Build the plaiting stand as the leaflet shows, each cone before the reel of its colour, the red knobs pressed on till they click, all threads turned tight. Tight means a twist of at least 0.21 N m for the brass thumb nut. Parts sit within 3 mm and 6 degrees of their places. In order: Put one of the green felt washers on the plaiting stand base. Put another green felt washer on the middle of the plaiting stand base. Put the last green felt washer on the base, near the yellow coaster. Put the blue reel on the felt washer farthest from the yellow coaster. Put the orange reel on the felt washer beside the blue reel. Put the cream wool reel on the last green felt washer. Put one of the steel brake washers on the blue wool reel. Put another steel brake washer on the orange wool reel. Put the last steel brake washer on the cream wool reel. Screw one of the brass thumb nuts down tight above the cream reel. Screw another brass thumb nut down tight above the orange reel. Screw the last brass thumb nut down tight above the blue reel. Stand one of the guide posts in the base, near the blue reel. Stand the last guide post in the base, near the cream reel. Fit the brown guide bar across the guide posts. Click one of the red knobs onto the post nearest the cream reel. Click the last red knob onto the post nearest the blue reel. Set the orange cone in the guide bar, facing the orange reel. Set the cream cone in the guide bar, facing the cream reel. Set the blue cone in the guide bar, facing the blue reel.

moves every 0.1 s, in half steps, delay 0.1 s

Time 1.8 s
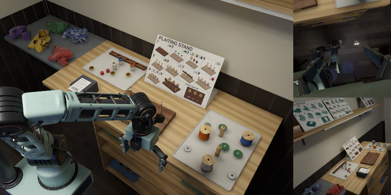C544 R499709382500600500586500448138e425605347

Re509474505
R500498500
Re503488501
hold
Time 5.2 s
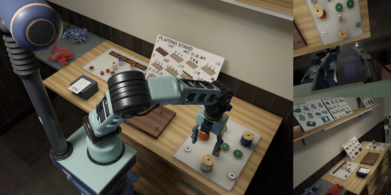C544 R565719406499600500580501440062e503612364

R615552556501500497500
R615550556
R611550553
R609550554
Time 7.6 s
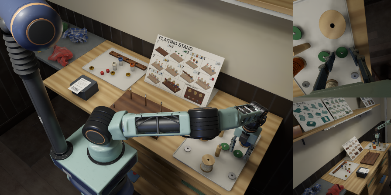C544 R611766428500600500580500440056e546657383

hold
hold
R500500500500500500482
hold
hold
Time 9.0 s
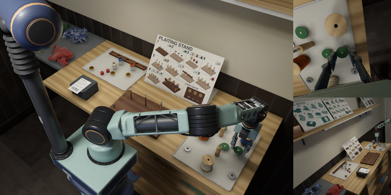C544 R608757429500600500580500440042e544651382

R401462568
R393474576499498503500
R391476576e473446533
R393476576501498502500e474450537
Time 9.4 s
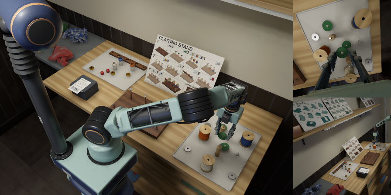C544 R588747443501600500581499441042e537637385

R392476574501496502500e474456537
R392478574e476462541
R389478577e476464545
R391476576e475468549
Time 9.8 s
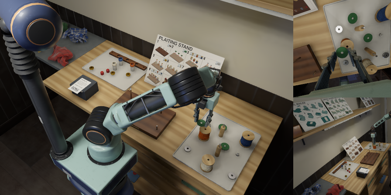C544 R565742459501600500582499443042e531626393

R391476576501498502500e476472551
R393476576e477476553
R398478571501498502500e478480555
R408482565e481486552
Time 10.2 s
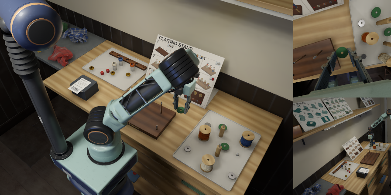C544 R541737476501600500582499443042e525619405

R417488557501498502500e485492546
R439500541e492500538
R460510528e497506529
R480516515e503508518
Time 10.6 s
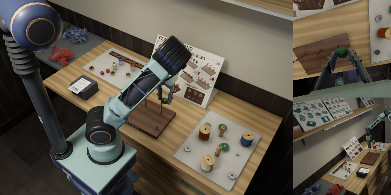C544 R523735488501600500583499444042e521617415

R493516505e505508511
R500510500e504504505
Re503502501
hold
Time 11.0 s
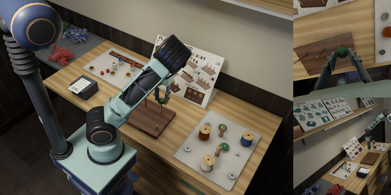C544 R521738490500600500583500444042e522618418

hold
R500506504
R500512506
R500516506
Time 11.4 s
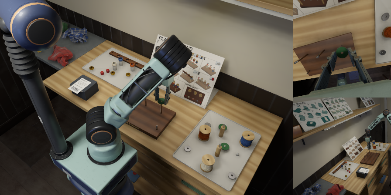C544 R521739491500600500583500444042e522619419

R501516502
R500524500
R500536500
R500554500
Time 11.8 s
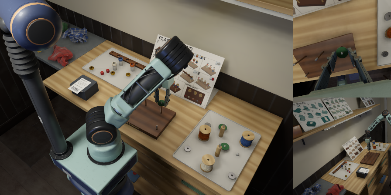C544 R521743491500600500583500444042e524621420

R500570500e536548518
R500568500e546560511
R500554500e537552506
R499538498e527538502
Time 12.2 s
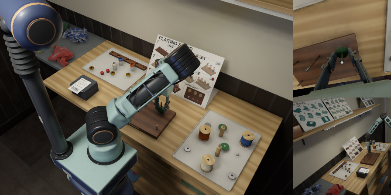C544 R521757491500600500583500444042e531630424

R500524500e517526499
R500510500
hold
hold
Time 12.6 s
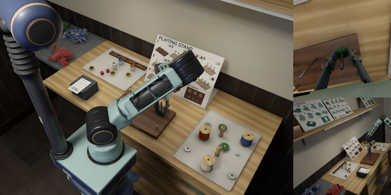C544 R521762491501600500583500444042e535636425

R500500500500500500512
hold
hold
hold
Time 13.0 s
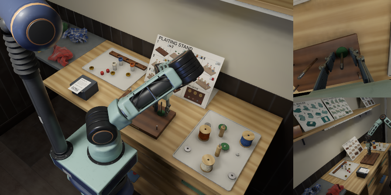C544 R521762491501600500583500444055e535636425

R500490500
R500472500
R500444500
R500418500
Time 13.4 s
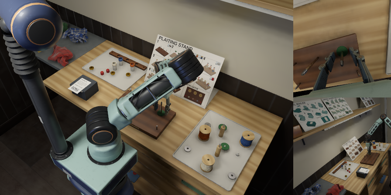C544 R521757491501600500583500444055e534635424

R512406493
R530406479
R555430461
R581462446
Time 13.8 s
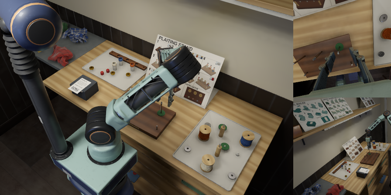C544 R527736487501600501583500444055e529624410

R598484435499500503503
R605496430
R607498429
R607500429
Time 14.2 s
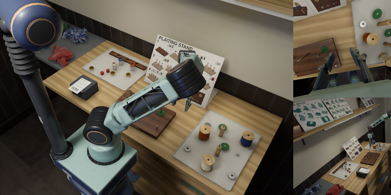C544 R546734474499600500583501444058e531626398

R604500428
R603498430
R605498430
R601500431
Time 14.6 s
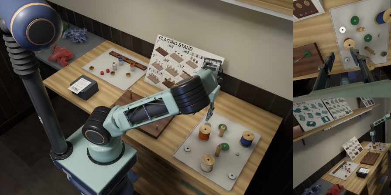C544 R569734458499600500583501444058e533631386

R601502431
R595504436
R580512447
R561526459
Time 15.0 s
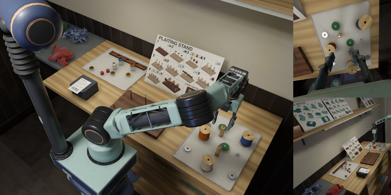C544 R592735443499600500583501444058e537640379

R539532475
R517532489
R504522498
R498510501
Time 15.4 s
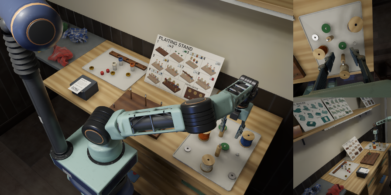C544 R597741439499600500583501444058e540644379

hold
hold
hold
R499520498
R500544496
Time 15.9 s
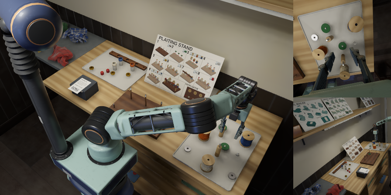C544 R597741439500600500583500444058e540644379

R500566496
R499580498
R498576501
R500564500
